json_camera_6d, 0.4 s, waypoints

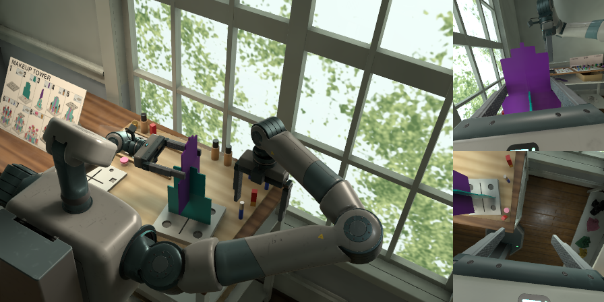R 92 154 1457, -5 77 64, 86 36 -36, 128. L -117 39 1644, 93 26 -25, -36 58 -73, 111. Base. Camera 1372, 5 -77 -64
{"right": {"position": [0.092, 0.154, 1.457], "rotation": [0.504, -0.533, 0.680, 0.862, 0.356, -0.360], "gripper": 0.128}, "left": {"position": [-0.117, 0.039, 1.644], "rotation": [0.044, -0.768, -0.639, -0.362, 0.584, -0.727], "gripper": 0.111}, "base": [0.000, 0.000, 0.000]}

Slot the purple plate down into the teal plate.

{"right": {"position": [0.092, 0.154, 1.457], "rotation": [0.504, -0.533, 0.679, 0.862, 0.356, -0.360], "gripper": 0.128}, "left": {"position": [-0.118, 0.079, 1.682], "rotation": [0.059, -0.782, -0.620, -0.360, 0.563, -0.744], "gripper": 0.100}, "base": [0.000, 0.000, 0.000]}
